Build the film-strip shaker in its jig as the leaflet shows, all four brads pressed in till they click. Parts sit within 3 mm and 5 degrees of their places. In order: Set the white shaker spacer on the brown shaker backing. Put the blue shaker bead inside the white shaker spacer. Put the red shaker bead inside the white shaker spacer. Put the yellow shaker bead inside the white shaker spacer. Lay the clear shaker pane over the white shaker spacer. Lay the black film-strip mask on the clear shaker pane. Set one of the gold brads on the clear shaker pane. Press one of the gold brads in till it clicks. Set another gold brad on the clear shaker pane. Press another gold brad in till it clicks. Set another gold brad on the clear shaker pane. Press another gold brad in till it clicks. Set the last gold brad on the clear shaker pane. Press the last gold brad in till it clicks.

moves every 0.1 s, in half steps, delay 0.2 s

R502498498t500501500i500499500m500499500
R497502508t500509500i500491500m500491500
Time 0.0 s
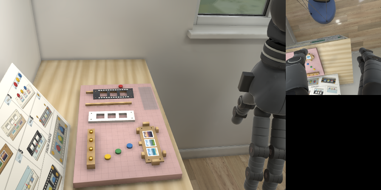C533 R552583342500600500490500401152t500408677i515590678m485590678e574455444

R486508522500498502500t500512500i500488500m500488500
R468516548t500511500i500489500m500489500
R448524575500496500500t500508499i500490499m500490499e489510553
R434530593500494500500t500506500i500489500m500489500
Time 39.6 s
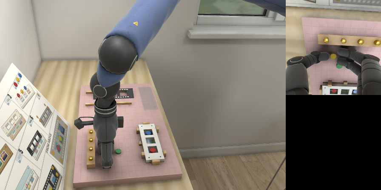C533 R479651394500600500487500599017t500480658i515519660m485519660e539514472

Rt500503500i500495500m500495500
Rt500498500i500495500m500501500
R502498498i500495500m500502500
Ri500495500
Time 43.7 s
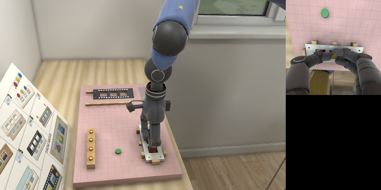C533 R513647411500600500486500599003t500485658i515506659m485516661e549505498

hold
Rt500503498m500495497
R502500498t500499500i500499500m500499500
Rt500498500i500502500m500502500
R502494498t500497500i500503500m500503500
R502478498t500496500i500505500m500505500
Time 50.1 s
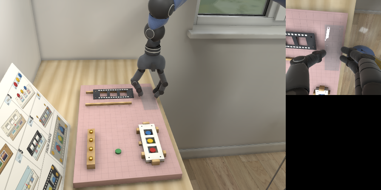C533 R514645482500600500599500515043t500466677i515532678m485532678e583516554

hold
hold
Rt500505500i500496500m500495500
Ri500495500
Rt500505500i500495500m500494500
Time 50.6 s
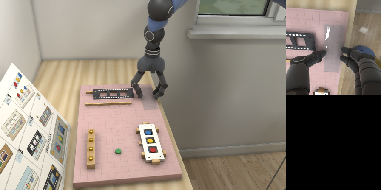C533 R514646482500600500599500515043t500466677i515532678m485532678e583517554

Rt500505500i500495500m500494500
Rt500505500i500495500m500495500
Rt500503499i500498499m500498499
Rt500506498i500496499m500496499
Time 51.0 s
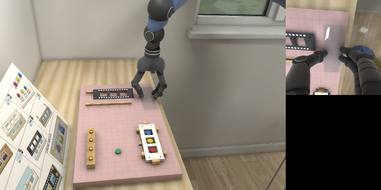C533 R514646482500600500599500515034t500471677i515527678m485528679e583517554

R503500496
Ri500496499m500496499
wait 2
R502492498
R502484498
R503472494e506486501
R502462486e503480494
R501458458e487478480
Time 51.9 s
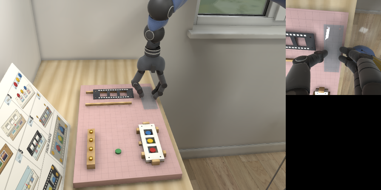C533 R514645482500600500599500515034t500471677i515527678m485528678e583516554

R502462423e468482462
R500476397e450486447
R500492387e441496440
R500498385500502500500e438500433
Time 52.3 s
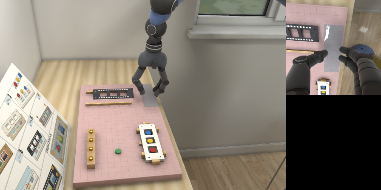C533 R514637473499600500599501515034t500471677i515527678m485528678e580511549

R500498385e440498430
R502496385e443498426
R502496385498500500500e444502422
R500498385e446504420
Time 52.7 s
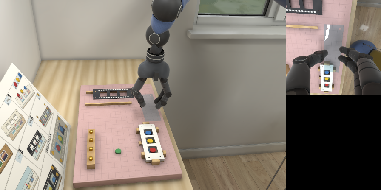C533 R514637449500600501599500514034t500471677i515527678m485528678e567509534

R500500387e450506421
R502502401
R502504421
R502510450
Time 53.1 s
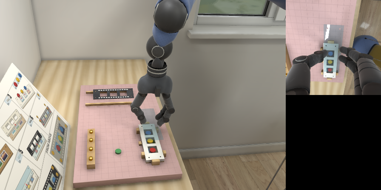C533 R514637425500600500599500514034t500471677i515527678m485528678e556508515

R502512472
R502508488
hold
hold
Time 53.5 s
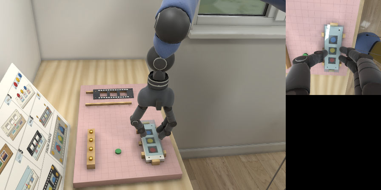C533 R514639413500600500599500514034t500471677i515527678m485528678e550511506

hold
hold
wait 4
R502502498
R502506498
